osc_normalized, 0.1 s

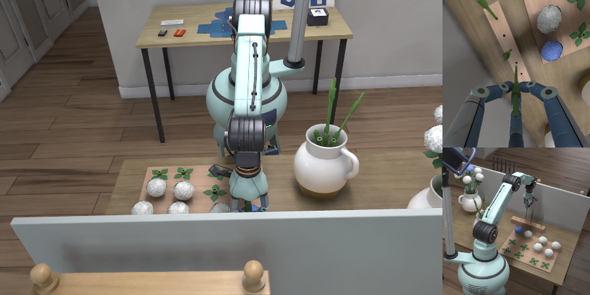R 584 -224 209, -1 1 -100, -33 95 1, 7, tips 0 -13 146, 10 7 146, -8 5 145. Base. Camera 1179 -424 930, -76 18 -63, 28 96 -6

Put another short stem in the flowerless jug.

[0.001, 0.001, 0.024, 0.000, 0.000, 0.000, 1.00, 0.000, 0.000, 0.000, 0.000, 0.000, 0.000, 0.000, 0.000, 0.000, 0.000, 0.000, 0.000]
